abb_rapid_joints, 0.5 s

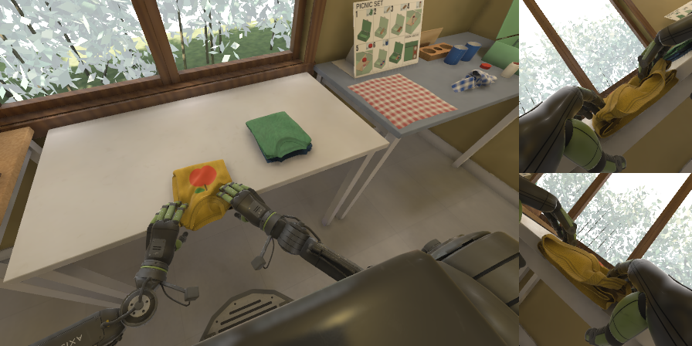R joints -11 23 -30 114 -18 -7 32, 416 -45 -14, 64 38 -66, 56 36 75, 74, tips 15 3 124, 21 92 125, 4 92 125, -12 91 121, -27 90 108. L joints 26 51 -86 117 -70 -53 113, 407 91 -10, 70 -32 -64, -59 25 -77, 74, tips 15 -3 124, 21 -92 125, 4 -91 126, -12 -91 121, -27 -90 108. Torso joints 344. Base. Head -20 52. Camera 90 -25 545, 58 -21 -79, -34 -94 0
T_ROB_R: MoveAbsJ [-11.4,23.4,-29.9,113.7,-18.3,-7.2,31.5], vmax, fine, tool0;
T_ROB_R: g_MoveTo 73.7;
T_ROB_R: Set_thumb [15.0,3.0,124.4];
T_ROB_R: Set_index [20.7,91.5,125.1];
T_ROB_R: Set_middle [4.2,91.9,125.2];
T_ROB_R: Set_ring [-12.4,91.5,121.4];
T_ROB_R: Set_little [-27.2,90.2,108.5];
T_ROB_L: MoveAbsJ [26.2,50.7,-85.5,116.9,-69.6,-52.7,112.8], vmax, fine, tool0;
T_ROB_L: g_MoveTo 73.6;
T_ROB_L: Set_thumb [15.2,-2.6,124.3];
T_ROB_L: Set_index [20.8,-91.6,125.2];
T_ROB_L: Set_middle [3.8,-90.7,125.6];
T_ROB_L: Set_ring [-12.4,-91.4,121.4];
T_ROB_L: Set_little [-27.5,-90.1,108.4];
Set_torso [343.7];
Set_base [0.0,0.0,0.0];
Set_head [-19.9,52.1];

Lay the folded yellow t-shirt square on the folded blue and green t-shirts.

T_ROB_R: MoveAbsJ [-11.7,23.6,-30.2,114.7,-18.3,-8.3,31.4], vmax, fine, tool0;
T_ROB_R: g_MoveTo 53.6;
T_ROB_R: Set_thumb [15.1,14.8,124.5];
T_ROB_R: Set_index [20.6,87.9,125.2];
T_ROB_R: Set_middle [4.1,81.3,125.5];
T_ROB_R: Set_ring [-12.4,78.2,121.4];
T_ROB_R: Set_little [-27.2,79.9,109.4];
T_ROB_L: MoveAbsJ [26.1,50.8,-85.5,118.1,-68.7,-53.0,111.5], vmax, fine, tool0;
T_ROB_L: g_MoveTo 55.2;
T_ROB_L: Set_thumb [15.3,-15.1,124.4];
T_ROB_L: Set_index [20.8,-80.9,125.2];
T_ROB_L: Set_middle [3.8,-81.9,124.9];
T_ROB_L: Set_ring [-12.4,-78.5,121.5];
T_ROB_L: Set_little [-27.4,-80.4,109.3];
Set_base [-0.2,0.0,0.0];
